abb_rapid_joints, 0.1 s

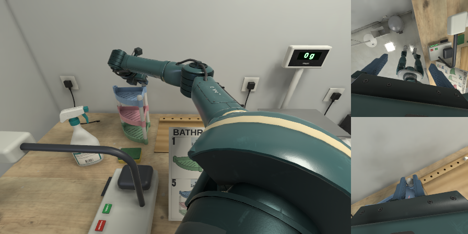R joints 90 54 -87 58 -139 84 82, 588 -617 271, 19 -73 -66, -97 -24 -1, 19. L joints 153 19 -122 79 -34 100 -133, 403 106 516, 0 0 -100, 0 -100 0, 110. Torso joints 502. Base. Head -58 34. Camera 76 -75 568, 43 -70 -57, -85 -52 0
T_ROB_R: MoveAbsJ [90.0,53.9,-87.3,58.2,-139.4,84.0,82.2], vmax, fine, tool0;
T_ROB_R: g_MoveTo 19.1;
T_ROB_L: MoveAbsJ [152.6,19.1,-121.6,78.8,-33.5,99.8,-132.5], vmax, fine, tool0;
T_ROB_L: g_MoveTo 110.0;
Set_torso [501.6];
Set_base [0.0,0.0,0.0];
Set_head [-58.4,34.4];

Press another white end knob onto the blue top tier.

T_ROB_R: MoveAbsJ [88.8,53.5,-87.4,57.4,-139.5,82.8,82.8], vmax, fine, tool0;
T_ROB_R: g_MoveTo 0.4;
T_ROB_L: MoveAbsJ [152.4,18.8,-121.6,78.4,-33.5,99.8,-132.6], vmax, fine, tool0;
Set_head [-58.3,34.4];
